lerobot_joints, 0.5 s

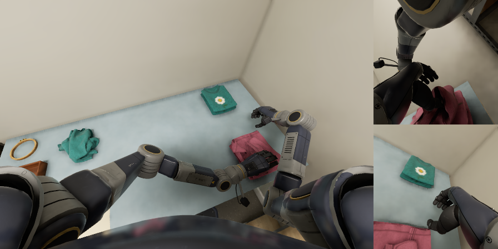R joints 64 22 -38 87 39 -70 -29, 504 -369 118, 8 12 -99, 99 9 9, 40, tips 15 19 124, 21 75 125, 4 74 125, -13 75 122, -28 76 110. L joints -32 37 -88 53 -92 -39 141, 274 -364 112, 29 -76 -58, -20 54 -82, 50, tips 15 -14 124, 21 -79 126, 4 -80 126, -12 -79 121, -28 -82 109. Torso joints 683. Base. Head 0 58. Camera 102 -2 729, 53 0 -85, 0 -100 0
{"right_j1.pos": 63.7, "right_j2.pos": 22.0, "right_j3.pos": -38.0, "right_j4.pos": 87.1, "right_j5.pos": 39.4, "right_j6.pos": -70.0, "right_j7.pos": -29.2, "right_grip.pos": 42, "right_thumb_x.pos": 15.1, "right_thumb_y.pos": 19.2, "right_thumb_z.pos": 124.1, "right_index_x.pos": 20.6, "right_index_y.pos": 74.7, "right_index_z.pos": 125.1, "right_middle_x.pos": 3.7, "right_middle_y.pos": 74.3, "right_middle_z.pos": 125.3, "right_ring_x.pos": -12.6, "right_ring_y.pos": 74.9, "right_ring_z.pos": 122.0, "right_little_x.pos": -27.9, "right_little_y.pos": 76.4, "right_little_z.pos": 109.6, "left_j1.pos": -31.6, "left_j2.pos": 37.3, "left_j3.pos": -87.9, "left_j4.pos": 53.2, "left_j5.pos": -92.0, "left_j6.pos": -38.6, "left_j7.pos": 140.8, "left_grip.pos": 52, "left_thumb_x.pos": 15.3, "left_thumb_y.pos": -14.3, "left_thumb_z.pos": 124.2, "left_index_x.pos": 21.0, "left_index_y.pos": -78.9, "left_index_z.pos": 125.5, "left_middle_x.pos": 4.5, "left_middle_y.pos": -79.8, "left_middle_z.pos": 125.8, "left_ring_x.pos": -12.4, "left_ring_y.pos": -79.4, "left_ring_z.pos": 121.5, "left_little_x.pos": -27.5, "left_little_y.pos": -82.0, "left_little_z.pos": 109.1, "t1.pos": 682.8, "forward.pos": 0.0, "left.pos": 0.0, "turn_left.pos": 0.0, "pan.pos": -0.1, "tilt.pos": 58.0}

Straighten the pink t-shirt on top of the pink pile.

{"right_j1.pos": 63.7, "right_j2.pos": 22.0, "right_j3.pos": -38.0, "right_j4.pos": 87.1, "right_j5.pos": 39.4, "right_j6.pos": -70.0, "right_j7.pos": -29.2, "right_grip.pos": 42, "right_thumb_x.pos": 15.0, "right_thumb_y.pos": 19.3, "right_thumb_z.pos": 124.1, "right_index_x.pos": 20.6, "right_index_y.pos": 74.8, "right_index_z.pos": 125.1, "right_middle_x.pos": 3.7, "right_middle_y.pos": 74.4, "right_middle_z.pos": 125.3, "right_ring_x.pos": -12.6, "right_ring_y.pos": 75.0, "right_ring_z.pos": 122.0, "right_little_x.pos": -27.8, "right_little_y.pos": 76.6, "right_little_z.pos": 109.6, "left_j1.pos": -28.1, "left_j2.pos": 38.0, "left_j3.pos": -89.5, "left_j4.pos": 54.4, "left_j5.pos": -93.2, "left_j6.pos": -37.2, "left_j7.pos": 142.3, "left_grip.pos": 52, "left_thumb_x.pos": 15.4, "left_thumb_y.pos": -14.2, "left_thumb_z.pos": 124.2, "left_index_x.pos": 20.9, "left_index_y.pos": -79.0, "left_index_z.pos": 125.6, "left_middle_x.pos": 4.5, "left_middle_y.pos": -79.9, "left_middle_z.pos": 125.7, "left_ring_x.pos": -12.3, "left_ring_y.pos": -79.6, "left_ring_z.pos": 121.5, "left_little_x.pos": -27.5, "left_little_y.pos": -82.3, "left_little_z.pos": 109.1, "t1.pos": 682.8, "forward.pos": -0.2, "left.pos": 0.0, "turn_left.pos": 0.0, "pan.pos": -0.1, "tilt.pos": 58.0}
